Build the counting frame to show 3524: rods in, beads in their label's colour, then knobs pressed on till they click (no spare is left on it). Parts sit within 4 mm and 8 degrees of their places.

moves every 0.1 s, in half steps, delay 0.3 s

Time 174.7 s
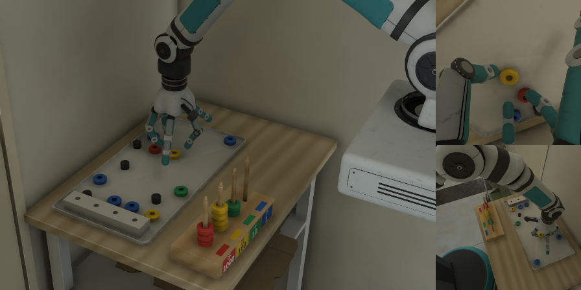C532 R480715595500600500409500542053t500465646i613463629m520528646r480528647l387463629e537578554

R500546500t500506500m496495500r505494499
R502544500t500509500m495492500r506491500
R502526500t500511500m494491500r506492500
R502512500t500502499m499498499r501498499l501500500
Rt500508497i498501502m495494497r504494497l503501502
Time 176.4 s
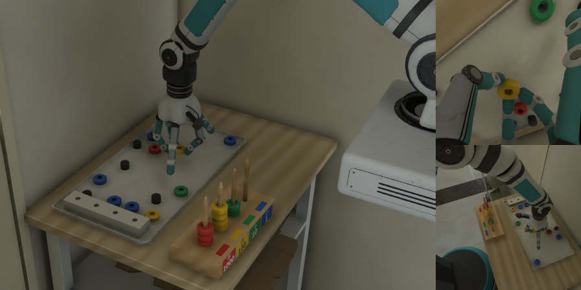C532 R484712582500600500410500543027t500479645i601467638m513518645r488517645l399467639e538572549

R537446406498502500500i494502503
R535446406498504500500i495502503l503501502
R535446406
R537448406498502500500
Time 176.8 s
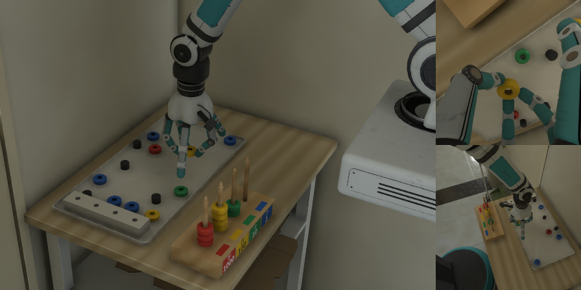C532 R492699559499600500411499545027t500479645i592470643m513518645r488517645l403469642e546553534

R537450406500502500500
R535452406500504498500
R535454406
R534458410498502500500
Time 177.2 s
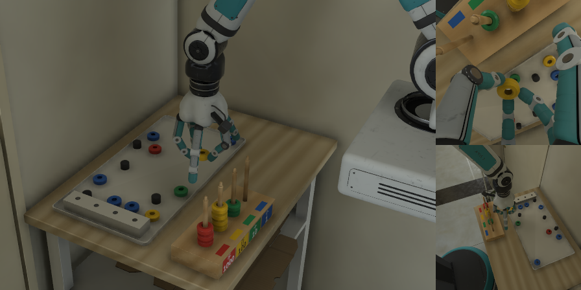C532 R499688538499600501412499547027t500479645i589471645m513518645r488517645l405469643e556541521

R530470424
R523482443498502500500
R513492470
hold
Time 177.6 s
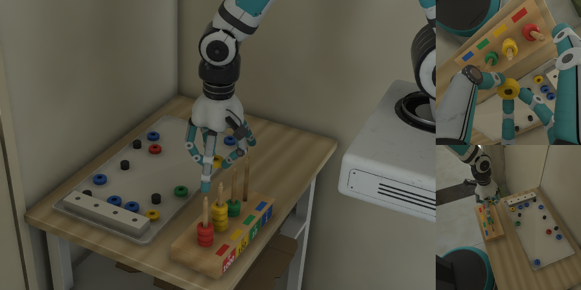C532 R506679519499600501413499549027t500479645i589471645m513518645r488517645l405469643e566534511

hold
hold
R502516500
R502534500
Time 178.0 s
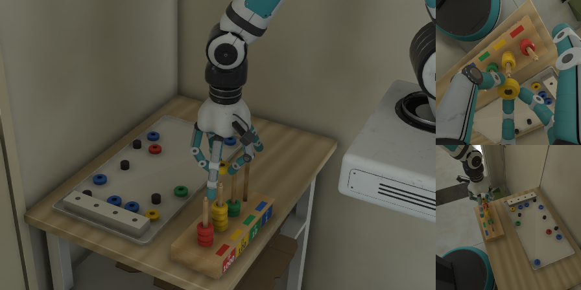C532 R508678515500600500413500550027t500479645i589471645m513518645r488517645l405469643e568534510

R500542502
R500542502
R504548503
R504552501
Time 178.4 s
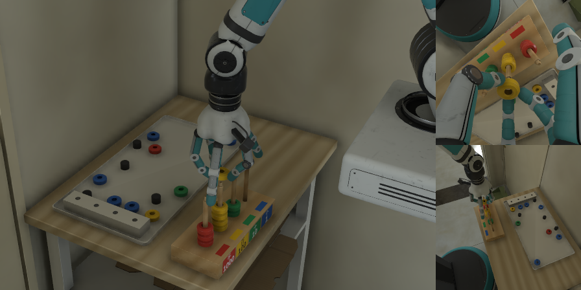C532 R508685515500600500413500550027t500479645i589471645m513518645r488517645l405469643e563536510

R504550501
R504540501
R504522501
hold
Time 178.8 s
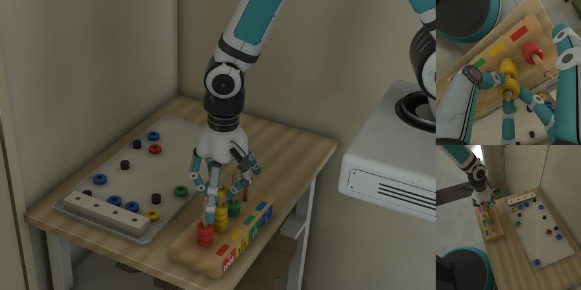C532 R508696515500600500413500550027t500479645i589471645m513518645r488517645l405469643e553542511

hold
hold
R502500502t500509496m494492496r506493496
Rt500503499m498497499r502498499
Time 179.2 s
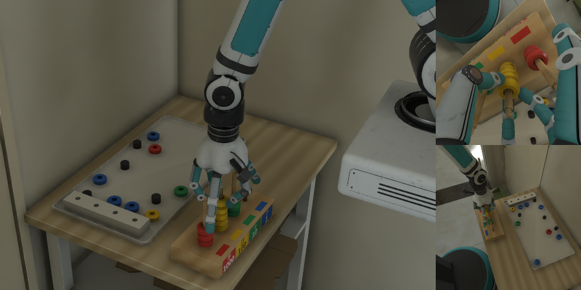C532 R508699515500600500413500550027t500479645i589471645m513518645r488517645l405469643e551544511

R502500500t500500499m500501500r500501500
R502496500t500500499
R503474505500496500500t500500499m500501500r500501500
R504448513500492500500t500499500m501500500r499501500
R505428533500486500500t500497500m502502499r498502499
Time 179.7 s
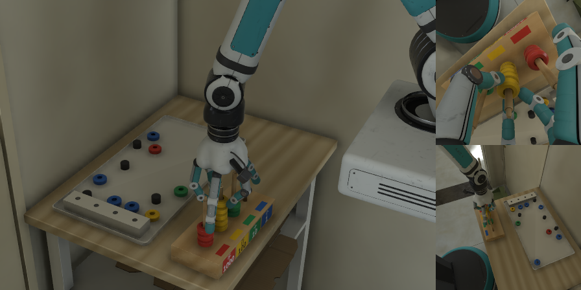C532 R508699515500600500413500550029t500477645i589471645m514519646r487518646l405469643e550544511

R507424558500484500500t500496500m502503499
R507440584500484500500i507498496m502503500r498503500l495498497
R509460601500482500500t500497501i513495492r498503501l491497493
R508482608500482500500t500498501i515495490m501502501r498503501
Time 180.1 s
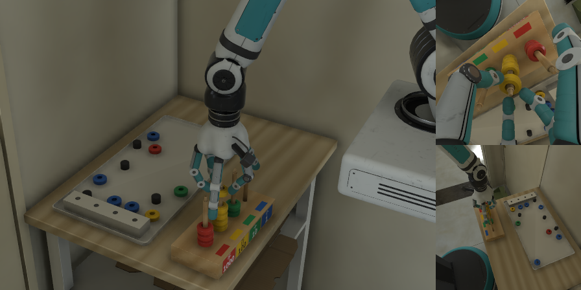C532 R508690518500600500410500544032t500476645i589471645m515520646r486519645l405469643e559538512

R507496612500482500500t500498501i513496491r498502501l489497491
R509508613502482498500i509497493m501501501r499502501l488496490
R509516611502482498500t500499501i506498495m501501501l490497491
R510524609502482500500i505498496l494498495
